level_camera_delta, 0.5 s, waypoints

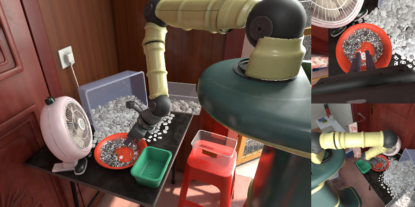R -123 561 668, -57 80 17, 30 1 95, 15. Camera 640, -1 51 86, 100 3 0

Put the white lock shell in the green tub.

R550482403499509495497
